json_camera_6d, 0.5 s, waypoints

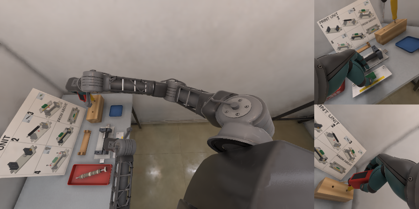R -388 -63 592, -24 17 95, -94 -27 -19, 36, tips 15 19 124, 21 71 125, 4 70 125, -12 68 122. L -246 228 691, -3 31 95, 100 7 0, 30, tips 15 -24 124, 21 -70 126, 4 -69 126, -13 -70 122. Camera 1591, 0 -48 -88
{"right": {"position": [-0.388, -0.063, 0.592], "rotation": [-0.223, 0.948, -0.227, -0.944, -0.268, -0.192], "gripper": 0.036, "thumb": [0.015, 0.019, 0.124], "index": [0.021, 0.071, 0.125], "middle": [0.004, 0.070, 0.125], "ring": [-0.012, 0.068, 0.122]}, "left": {"position": [-0.246, 0.228, 0.691], "rotation": [0.066, -0.946, 0.316, 0.997, 0.071, 0.004], "gripper": 0.030, "thumb": [0.015, -0.024, 0.124], "index": [0.021, -0.070, 0.126], "middle": [0.004, -0.069, 0.126], "ring": [-0.013, -0.070, 0.122]}}

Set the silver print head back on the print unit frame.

{"right": {"position": [-0.388, -0.063, 0.591], "rotation": [-0.223, 0.948, -0.227, -0.944, -0.269, -0.193], "gripper": 0.022, "thumb": [0.015, 0.048, 0.116], "index": [0.021, 0.057, 0.122], "middle": [0.004, 0.061, 0.122], "ring": [-0.012, 0.064, 0.121]}, "left": {"position": [-0.247, 0.240, 0.714], "rotation": [0.069, -0.946, 0.316, 0.997, 0.072, -0.002], "gripper": 0.031, "thumb": [0.015, -0.024, 0.124], "index": [0.021, -0.070, 0.126], "middle": [0.004, -0.069, 0.126], "ring": [-0.013, -0.070, 0.122]}}
